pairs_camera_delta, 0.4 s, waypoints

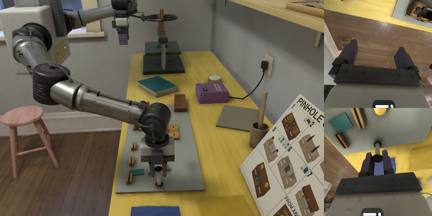R -11 185 798, 3 89 46, 100 -3 -1, 23. L -181 -327 1275, 3 89 46, 6 45 -89, 94. Base. Camera 607, -3 -89 -46

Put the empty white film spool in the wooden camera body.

R: position x=-11 y=-73 z=+5 rotation rx=-0.1 ry=-0.1 rz=+0.1 grip=-23 | L: position x=+0 y=+0 z=+0 | base forward=+0 left=+0 turn_left=+0.0
